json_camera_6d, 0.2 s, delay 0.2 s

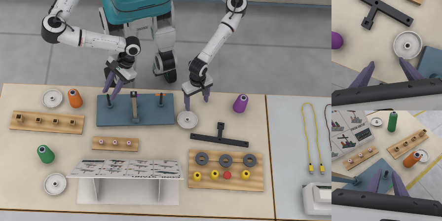R -242 -72 1724, -43 69 58, -69 -67 28, 36. L 142 -32 1842, 4 55 83, -88 41 -23, 86. Base. Camera 1677, 4 -42 -91
{"right": {"position": [-0.242, -0.072, 1.724], "rotation": [-0.581, 0.276, -0.766, -0.690, -0.666, 0.283], "gripper": 0.036}, "left": {"position": [0.142, -0.032, 1.842], "rotation": [0.471, 0.726, -0.501, -0.881, 0.414, -0.227], "gripper": 0.086}, "base": [0.000, 0.000, 0.000]}

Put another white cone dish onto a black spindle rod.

{"right": {"position": [-0.272, -0.096, 1.688], "rotation": [-0.610, 0.360, -0.706, -0.702, -0.659, 0.270], "gripper": 0.076}, "left": {"position": [0.141, -0.045, 1.823], "rotation": [0.471, 0.727, -0.500, -0.881, 0.415, -0.225], "gripper": 0.086}, "base": [0.000, 0.000, 0.000]}
